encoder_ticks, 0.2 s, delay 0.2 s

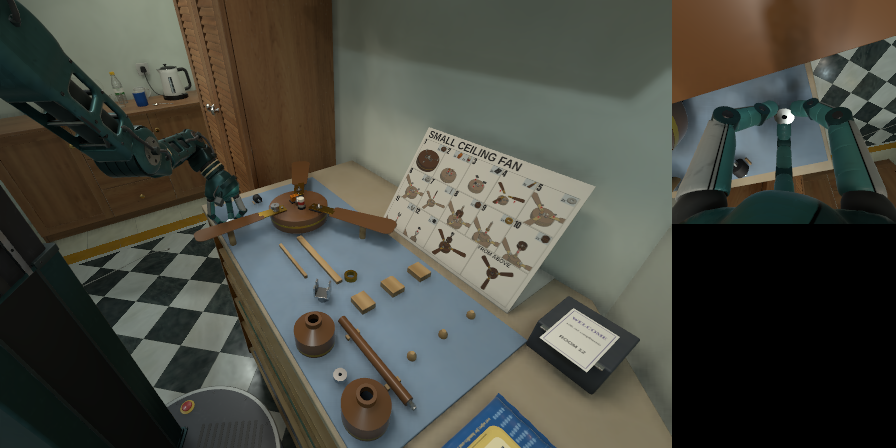R joints -89 30 49 -37 -93 -68, 157 424 26, 0 0 -100, -94 35 0, 18, tips 0 -17 152, 15 9 152, -15 9 152. Torso joints 838. Base. Camera 441 -378 566, 3 81 -58, 100 -6 -2
1039,2384,2609,1622,988,1272,18,0,-17,152,15,9,152,-15,9,152,838,0,0,2048

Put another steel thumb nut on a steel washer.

1039,2366,2696,1617,932,1229,3,0,-4,145,-3,-1,141,4,-3,140,838,0,0,2048
